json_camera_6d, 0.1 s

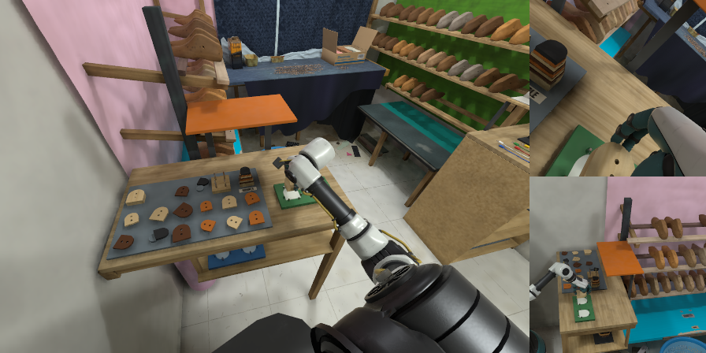R 101 15 761, 0 72 69, -23 -67 71, 56, tips 15 11 124, 24 82 126, 6 83 125, -10 43 56, -22 42 51. Base. Head -31 44. Camera 624, 0 -72 -69
{"arm": {"position": [0.101, 0.015, 0.761], "rotation": [-0.974, 0.158, -0.162, -0.226, -0.671, 0.707], "gripper": 0.056, "thumb": [0.015, 0.011, 0.124], "index": [0.024, 0.082, 0.126], "middle": [0.006, 0.083, 0.125], "ring": [-0.010, 0.043, 0.056], "little": [-0.022, 0.042, 0.051]}, "base": [0.000, 0.000, 0.000], "head": [-0.549, 0.760]}

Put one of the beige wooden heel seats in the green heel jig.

{"arm": {"position": [0.100, 0.034, 0.784], "rotation": [-0.974, 0.158, -0.161, -0.226, -0.672, 0.706], "gripper": 0.041, "thumb": [0.015, 0.023, 0.123], "index": [0.023, 0.076, 0.125], "middle": [0.006, 0.076, 0.124], "ring": [-0.010, 0.043, 0.056], "little": [-0.021, 0.041, 0.051]}, "base": [0.000, 0.000, 0.000], "head": [-0.549, 0.760]}
